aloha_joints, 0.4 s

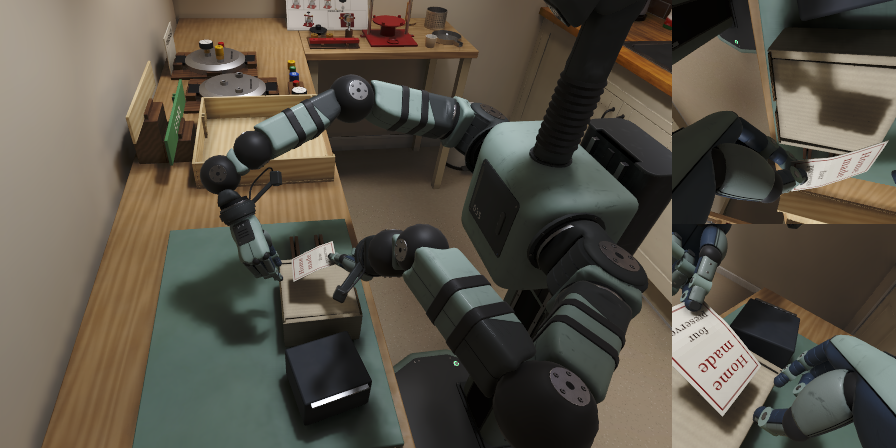R joints 109 6 49 53 15 -76 -76, 523 0 1000, -45 0 -89, 0 100 0, 14, tips 12 21 105, 13 58 105, 5 37 62, -8 34 56. L joints 107 47 88 130 47 -9 152, 418 14 1031, 60 -74 -32, 59 14 79, 0, tips 14 -35 104, 16 -42 105, 6 -38 53, -9 -36 46. Torso joints 718. Base. Camera 534 580 1619, -15 -74 -66, -99 16 5
[1.864, 0.827, 1.532, 2.269, 0.820, -0.161, 2.645, 0.00, 0.014, -0.035, 0.104, 0.016, -0.042, 0.105, 0.006, -0.038, 0.053, -0.009, -0.036, 0.046, 1.908, 0.108, 0.848, 0.920, 0.267, -1.330, -1.322, 0.17, 0.012, 0.021, 0.105, 0.013, 0.058, 0.105, 0.005, 0.037, 0.062, -0.008, 0.034, 0.056, 0.718, 0.000, 0.000, 0.000]

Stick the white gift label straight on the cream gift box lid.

[1.820, 0.835, 1.503, 2.283, 0.790, -0.108, 2.619, 0.00, 0.018, -0.047, 0.099, 0.016, -0.031, 0.101, 0.006, -0.037, 0.054, -0.009, -0.036, 0.046, 1.910, 0.120, 0.851, 0.956, 0.268, -1.302, -1.324, 0.17, 0.013, 0.021, 0.105, 0.013, 0.058, 0.105, 0.005, 0.037, 0.063, -0.008, 0.034, 0.055, 0.718, 0.000, 0.000, 0.000]
